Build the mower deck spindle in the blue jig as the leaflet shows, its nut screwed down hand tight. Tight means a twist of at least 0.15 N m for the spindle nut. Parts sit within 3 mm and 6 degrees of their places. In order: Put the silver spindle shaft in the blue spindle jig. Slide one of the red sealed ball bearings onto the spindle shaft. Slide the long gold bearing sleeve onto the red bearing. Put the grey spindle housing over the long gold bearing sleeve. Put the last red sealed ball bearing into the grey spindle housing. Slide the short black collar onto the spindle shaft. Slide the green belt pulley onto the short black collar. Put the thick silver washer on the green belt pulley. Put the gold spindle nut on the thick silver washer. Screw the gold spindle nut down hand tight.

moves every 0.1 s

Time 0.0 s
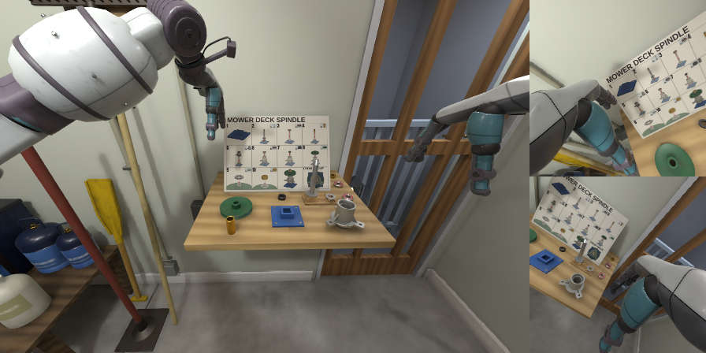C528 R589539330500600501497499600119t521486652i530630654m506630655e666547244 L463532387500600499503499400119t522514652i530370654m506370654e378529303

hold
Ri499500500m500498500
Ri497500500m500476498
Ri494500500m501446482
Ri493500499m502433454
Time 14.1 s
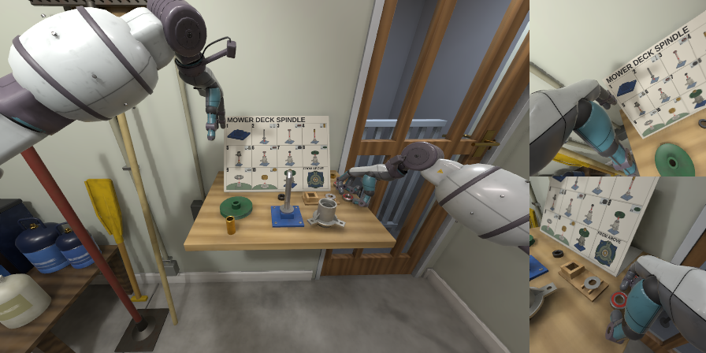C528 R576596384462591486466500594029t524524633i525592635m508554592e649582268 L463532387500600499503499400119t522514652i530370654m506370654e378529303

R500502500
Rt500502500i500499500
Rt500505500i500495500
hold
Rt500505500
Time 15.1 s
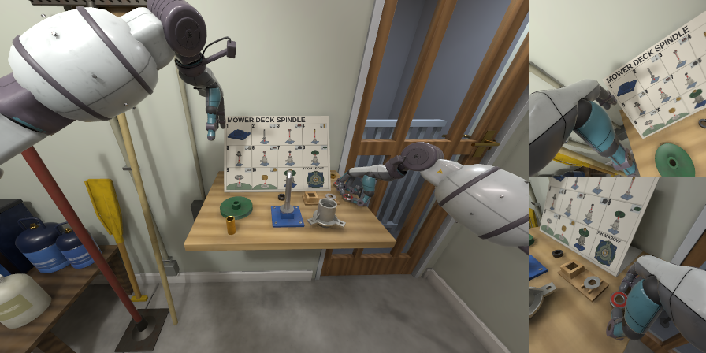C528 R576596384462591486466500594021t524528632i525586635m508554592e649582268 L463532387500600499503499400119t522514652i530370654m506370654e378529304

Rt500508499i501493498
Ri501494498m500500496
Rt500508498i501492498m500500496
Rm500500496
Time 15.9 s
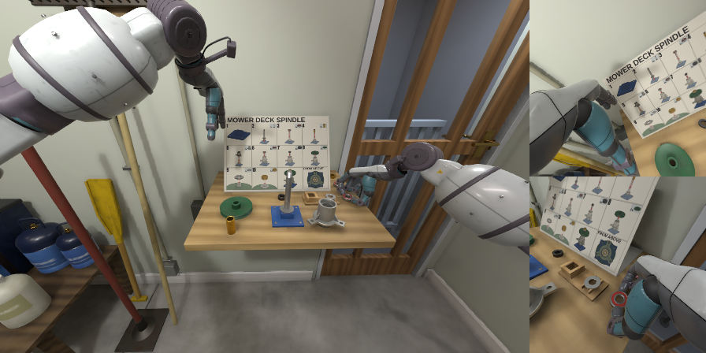C528 R576596384462591486466500594019t525531633i525585635m509554582e649582268 L463532387500600499503499400119t522514652i530370654m506370654e378529304

R497487499
R491474494500498500500t500506499i501493498m500501497
R483463487500496500500t500503499i500495499
R475456481500494500500i501496499m500501499
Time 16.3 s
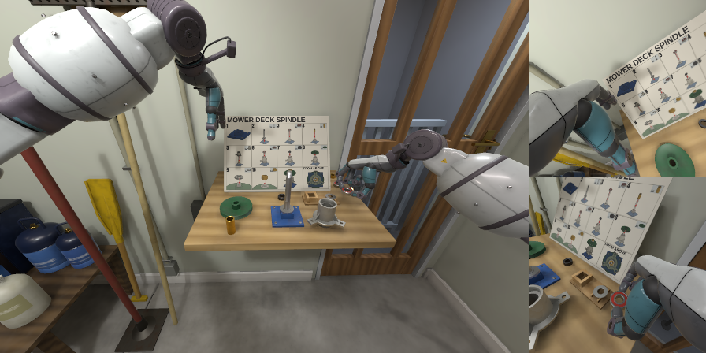C528 R571585381463592485462500593019t524531633i525585635m509555579e648579270 L463532387500600499503499400119t522514652i530370654m506370654e378529303

R470455478500493500500i501495498
R467456477500493501500t501505498i501493497
R466458477499492501500
R464459477499491500500t501506498i501492498
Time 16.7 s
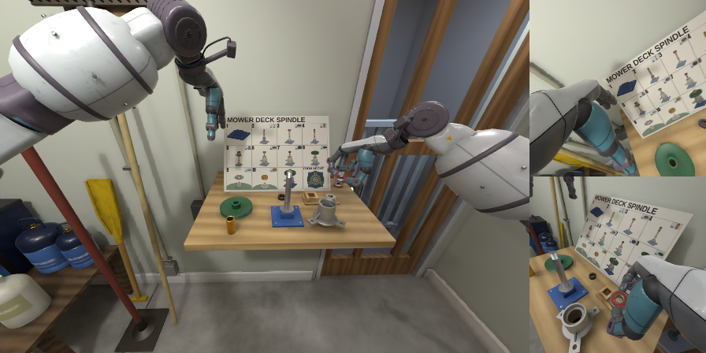C528 R558567371464591481453500588019t525531633i525585635m509555579e646575276 L463532387500600499503499400119t522514652i530370654m506370654e378529304

R461461477500491500500t500507498
R457465479500490500500
R453470481499489500500i501492497
R448478486499488501500
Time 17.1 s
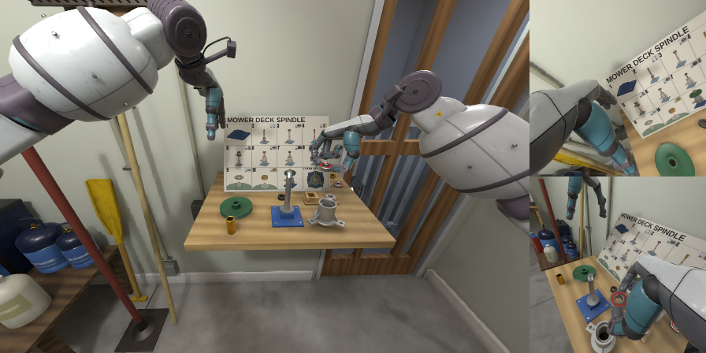C528 R540554362468592476441500581019t524531633i525585635m509555579e639571287 L463532387500600499503499400119t522514652i530370654m506370654e378529304

R445485490499488501500
R447493494499488500500
R452498496500489500500
R467503498500492501500
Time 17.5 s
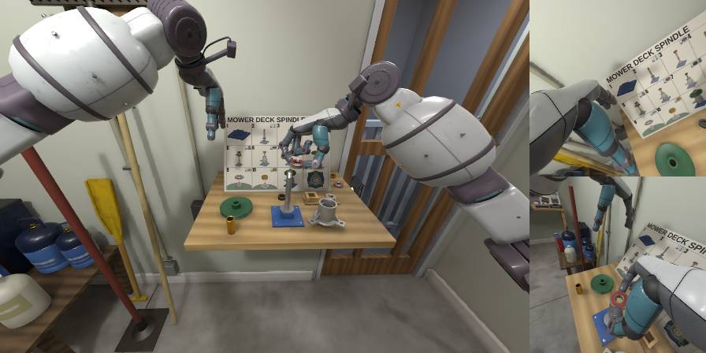C528 R521551360472592471430501571019t524531633i525585635m509555579e625571300 L463532387500600499503499400119t522514652i530370654m506370654e378529303

R482506499500496501500
R494505500
hold
hold
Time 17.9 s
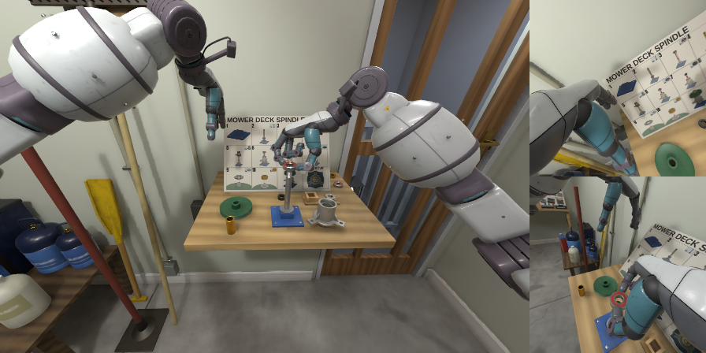C528 R516553360472591470427500568019t524531633i525585635m509555579e622572302 L463532387500600499503499400119t522514652i530370654m506370654e378529304

hold
R500503500499500500500
R500507500498500499500
R500510500
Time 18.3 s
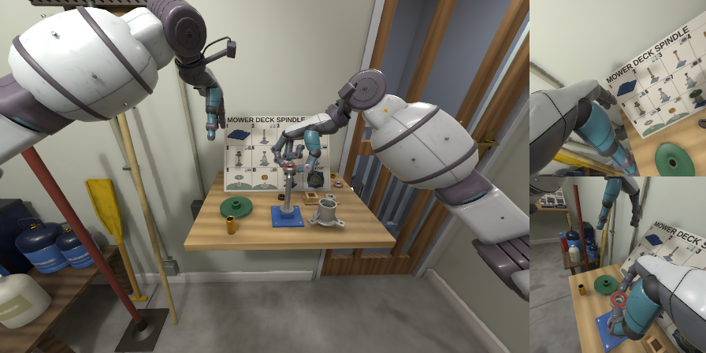C528 R516554360472591469427501569019t524531633i525585635m509555579e622572302 L463532387500600499503499400119t522514652i530370654m506370654e378529304

R500511500
R500516500
R500522500
R500531500
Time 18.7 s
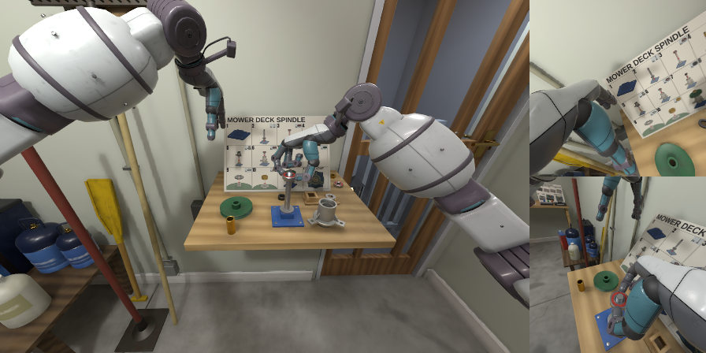C528 R516562360473591469427502569019t524531633i525585635m509555579e623576300 L463532387500600499503499400119t522514652i530370654m506370654e378529304

R500537500
R500541500
R500540500
R500537500
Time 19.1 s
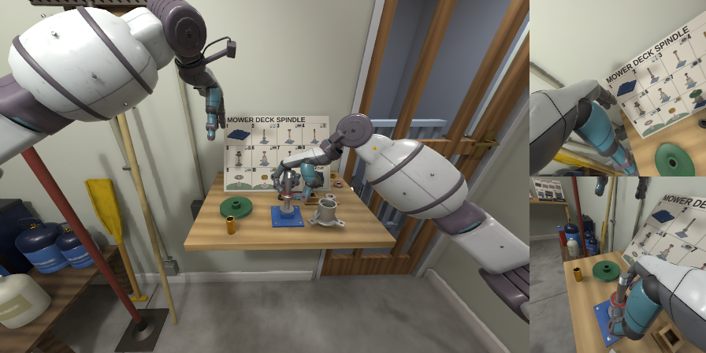C528 R516578360473591468427502568019t524531633i525585635m509555579e625584295 L463532387500600499503499400119t522514652i530370654m506370654e378529303

R500532500
R500523500
R500514500t501505498i501495498
R500506500t500502500i500498500
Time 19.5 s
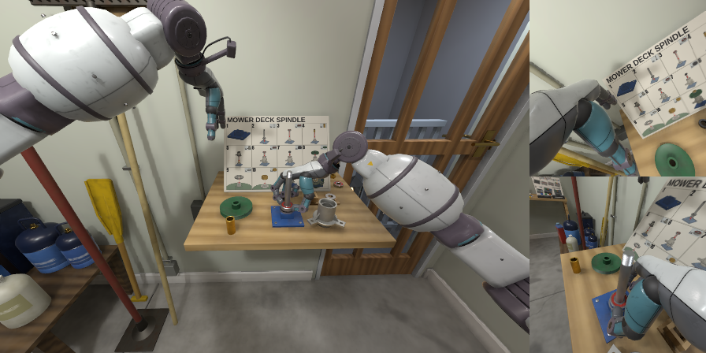C528 R516587360473591468427502568019t525531633i525585635m509555579e626588292 L463532387500600499503499400119t522514652i530370654m506370654e378529303

Rt500499500i500501500
hold
Rt500499500
Rt500499500i500501500
Rt500496500i500503500
Rt500492501i499507499m500499504
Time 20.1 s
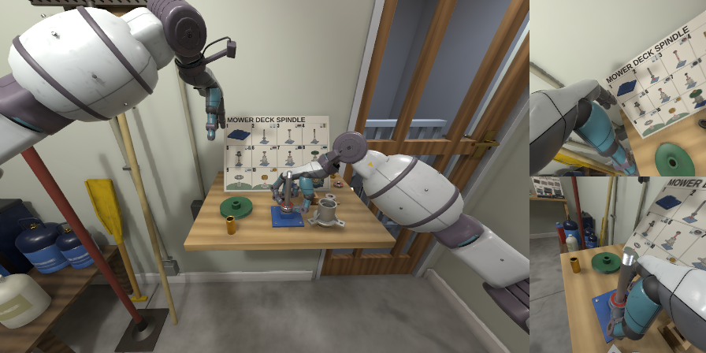C528 R516587360473591469427502568025t524527634i525588635m509555579e626589292 L463532387500600499503499400119t522514652i530370654m506370654e378529304

Rt499494500m500499508
Rt500498500i500503500m500499511
Rt500501499m500500508
Rm500500506
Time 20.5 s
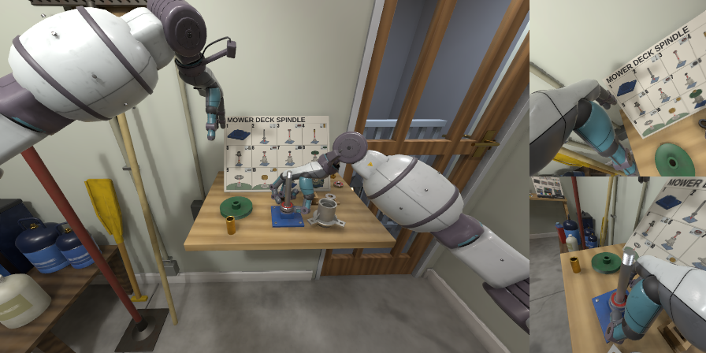C528 R516587360473591469427502568030t524523634i525593635m509554589e626589292 L463532387500600499503499400119t522514652i530370654m506370654e378529304

hold
Rm500500502
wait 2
Rm500500501 Li499500500m500508500
Li496500500m500532494
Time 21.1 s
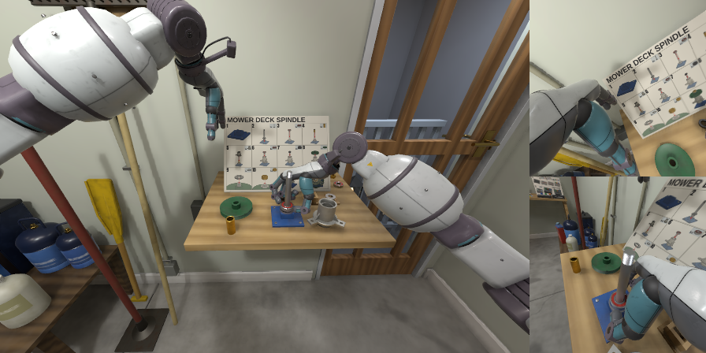C528 R516587360473591469427502568030t524524633i525593635m508554593e626589292 L463532387500600499503499400119t522514652i529370654m506375654e378529304

Li493500499m501562471
Li493500499m502564445
hold
hold
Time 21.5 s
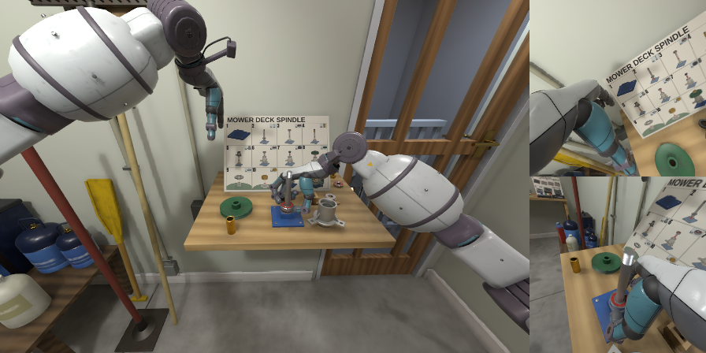C528 R516587360473591469427502568030t524524633i525593635m508554593e626589292 L463532387500600499503499400086t522514652i522371653m508444602e378529304

Lm501503491
Lm501501493
hold
hold
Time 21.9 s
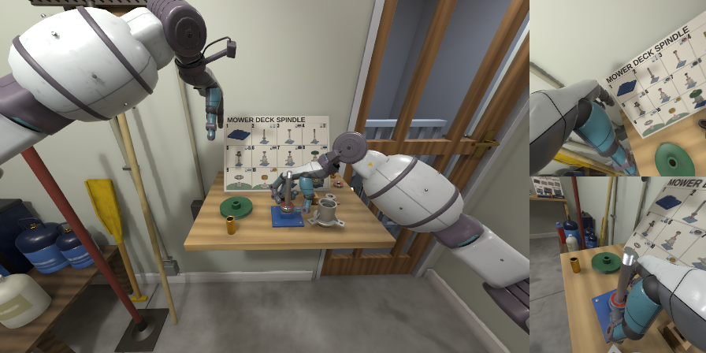C528 R516587360473591469427502568030t524524633i525593635m508554593e626589292 L463532387500600499503499400085t522514652i522371653m509446594e378529304

hold
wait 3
R501494500 L501504496500503499500t500498501i500509502
R502487501 L502510491499506498500t500495501i500512502
R509477503501502498500 L504519484498510495500t500492501i500514501
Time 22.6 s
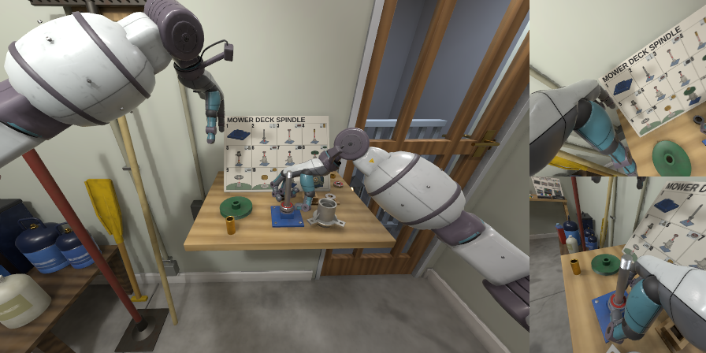C528 R517584360473591469427502569030t524524633i525593635m508554593e626588292 L464535385502600498498498400078t522511652i522381655m509446593e376531303

R517470505502503497500 L505524478497514493500t500489501i500512500
R527463508503504496500 L506529474497517493500t500488501i500511500
R533461510504505496500 L507530473496518493500i500511498
R536462511504506495500 L508531473496518492500t499495499i500511493e480527483
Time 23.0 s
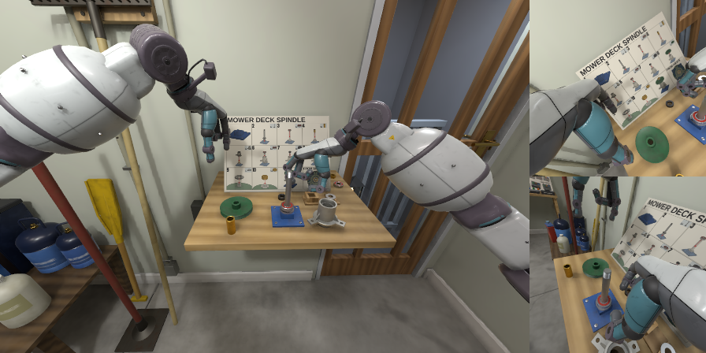C528 R529569364476594475432502573030t524524633i525593635m508554593e630579293 L467546374510599493474496404057t522498654i522396653m509446593e369542298

R537464510504506494500 L508531473496518491500t499494499i501510487
R539465509504506494500 L507531473496518492500t500491500i503509484
R541466506505506494500 L507531473496518492500t501491498i503509488
R544469503505507493500 L508531473495518492500t501491493i502509494
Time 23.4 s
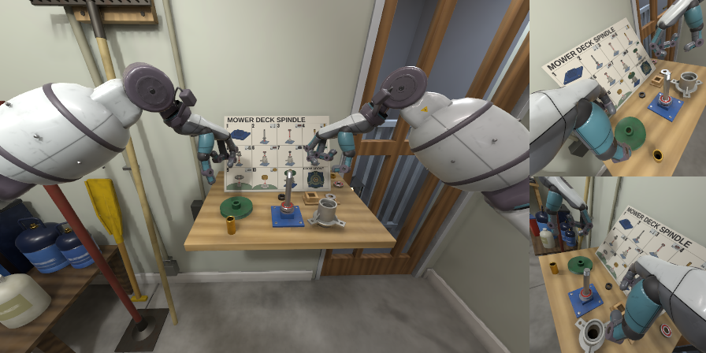C528 R545555367482597483439503579030t524524633i525593635m508554593e636569291 L470559362518597484450495413040t522488653i525409636m509446593e362553291

R545472499505507493500 L508532473495518492500t502489485i500503498
R546476494505508493500 L508532474496518492500t502489481i500503499
R547480489505508493500 L508533474496518492500t501490486
R548484484505508492500 L508533475496517492500t500491493i500502500e494524487
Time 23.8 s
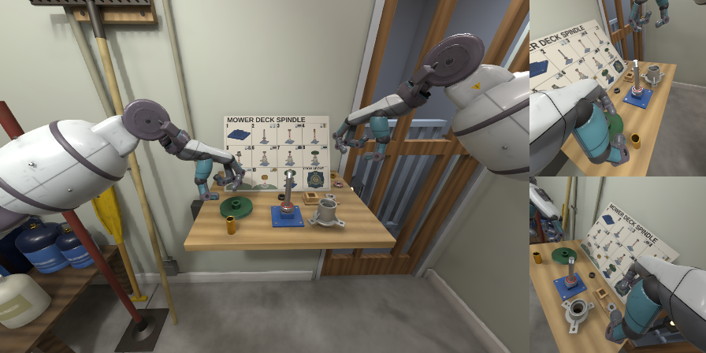C528 R562547365489599491448502585030t524524633i525593635m508554593e645561283 L473570352522594476432497427026t524476635i525413635m509446593e359565285

R548488482505507493500 L507532477496515493500t500498503i501505499m500500498
R544491482505507493500 L505525484497511495500t500503501i500501500m500500499
R539492484504506494500 L503518491498506497500t500502499
R527495488503504496500 L501509497t500499497m500500501
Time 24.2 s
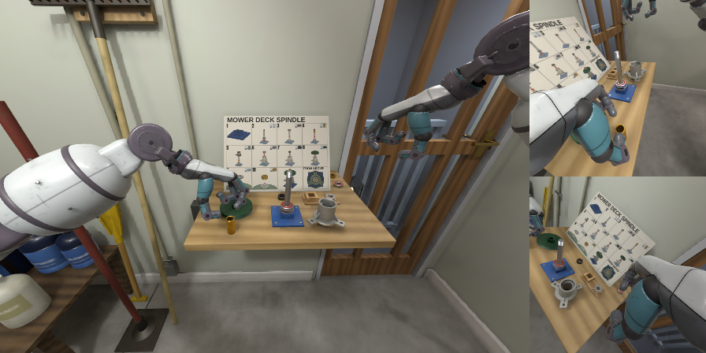C528 R582542358498600499457500590030t524524633i525593635m508554593e655556270 L475581345525592469421500438024t524474634i525415635m509446592e357572282

R517497493502503497500
R507498497 Lt500497499
Lt501493498i501507498m500500498
R500500500 Lt500499500i500499500m499500500
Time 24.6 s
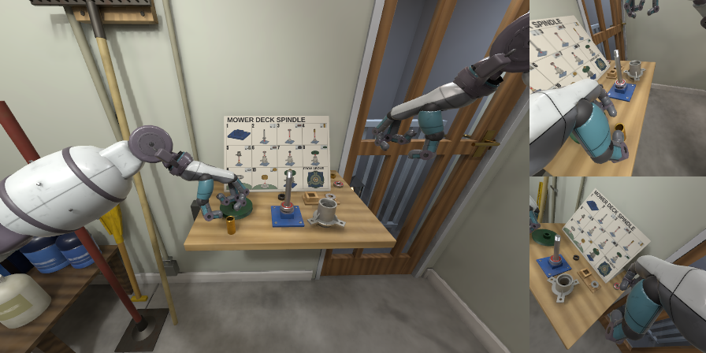C528 R585541356500600500459500591030t524524633i525593635m508554593e657555266 L475581345525591468421500438017t524469632i526418634m509446592e357572281

Lt500499501
L500501500m500500501
L502506498
L503512497
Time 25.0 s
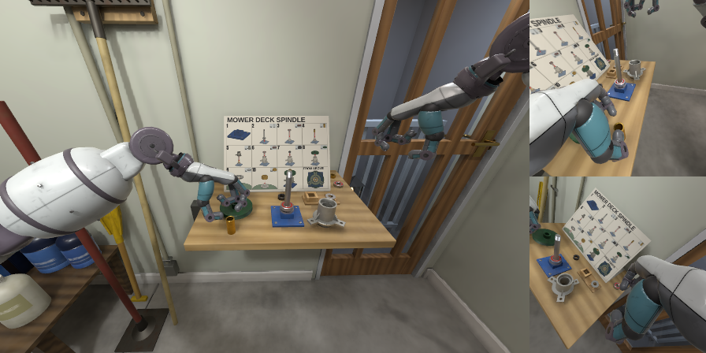C528 R585541356500600500459500591030t524524633i525593635m508554593e657555266 L476582344525591468421500438019t524469633i525414635m508446593e357573281

L502518497
L501521499
L500521500
L500517500
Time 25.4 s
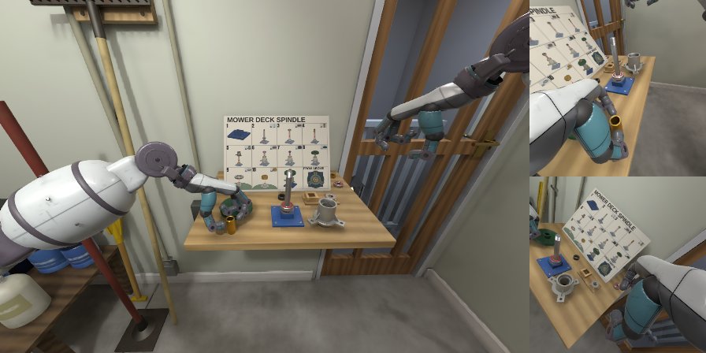C528 R585541356500600500459500591030t524524633i525593635m508554593e657555266 L476589344525591468421500438019t524469633i525414635m509446593e357576279

L500509500
L500503500
hold
L500500500t500496500i500503501
Lt500495500i500505501
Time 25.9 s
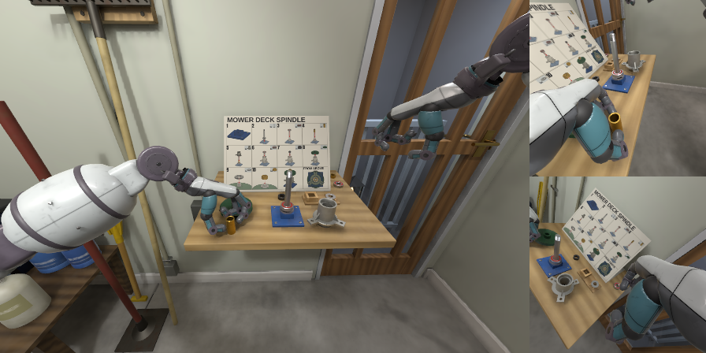C528 R585541356500600500459500591030t524524633i525593635m508554593e657555266 L476592344525591468421500438017t524468633i525415635m509446593e357577279

hold
Li501506500
Li501506500
Lt500499500i501506500
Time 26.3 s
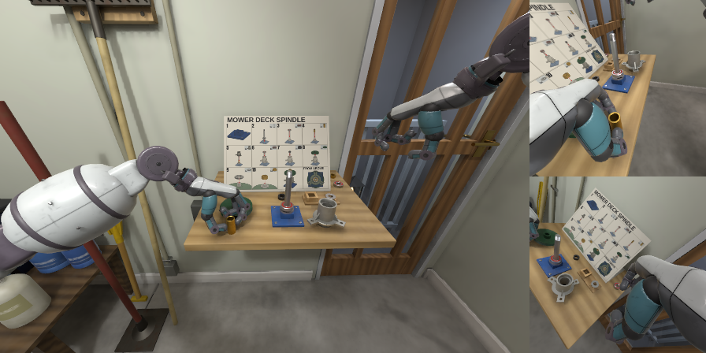C528 R585541356500600500459500591030t524524633i525593635m508554593e657555266 L476592344525591468421500438010t524464634i526422636m509446593e357577279

Lt500498500i501506500
Lt500501499i500502499
Lt501497498i501504497m500500498
Lt501494497i501506496m500501496
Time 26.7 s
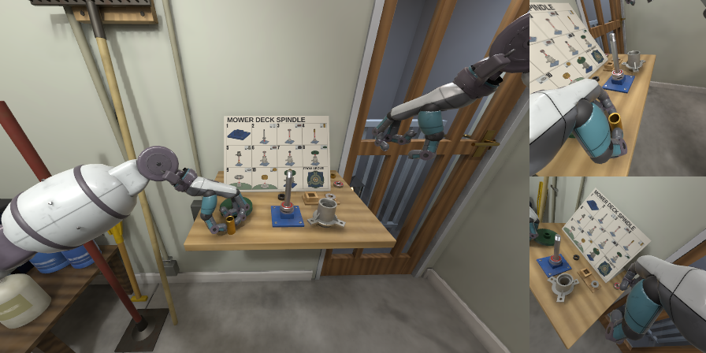C528 R585541356500600500459500591030t524524633i525593635m508554593e657555266 L476592344525591468421500438009t524465633i527425635m509446592e357577279

Lt501492497i501507496
Lt501492497i501508497m500500496
Lt501492498m500500496
Lm500500496
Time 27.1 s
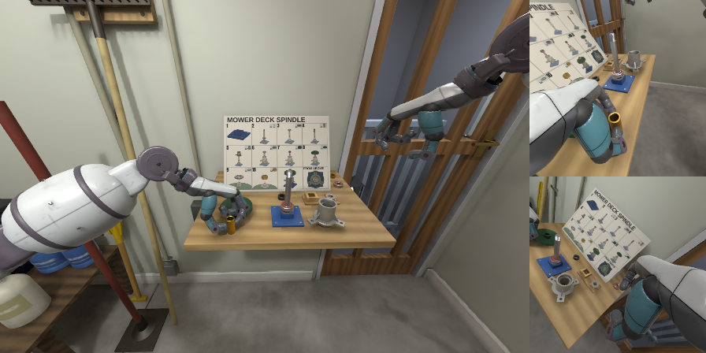C528 R585541356500600500459500591030t524524633i525593635m508554593e657555266 L476592344525591468421500438007t524463633i527425635m509446586e357577279

Lm500500496
L500496500
L501491501500501500500m500500496
L504481504500503500500
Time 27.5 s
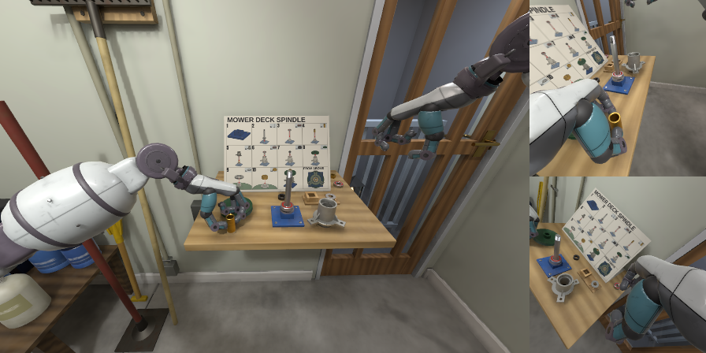C528 R585541356500600500459500591030t524524633i525593635m508554593e657555266 L477590344525591468421500439007t524463633i526425635m509446582e357577279

L510470510500506500500m500499497e516488523
L517461516500510500500e527484535
L523457522499514500500e537480544
L527457525499516501500m500499498
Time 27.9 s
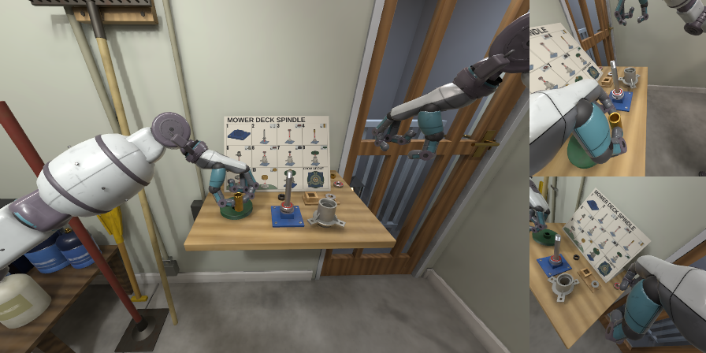C528 R585541356500600500459500591030t524524633i525593635m508554593e657555266 L484574351520591464412500452008t524463633i526425635m509445580e367571292

L529457527500517501500
L530459524500518500500
L531463520500519500500
L532468515500519500500
